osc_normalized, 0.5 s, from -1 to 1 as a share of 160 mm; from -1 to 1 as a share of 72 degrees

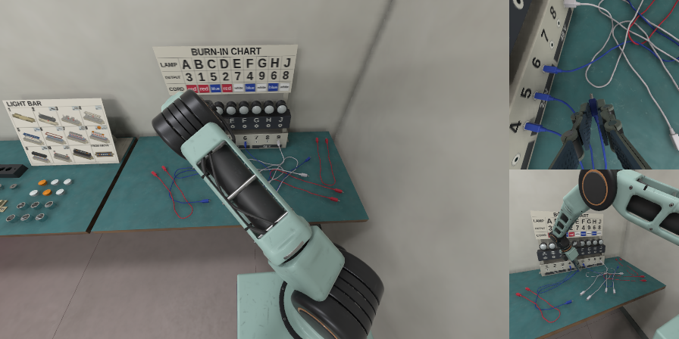R 612 200 91, 16 -42 -89, -92 -40 2, 12. Camera -3 130 708, 64 -4 -77, -6 -100 0

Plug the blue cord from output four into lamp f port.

[0.054, -0.207, 0.248, 0.046, 0.009, 0.445, 0.92]
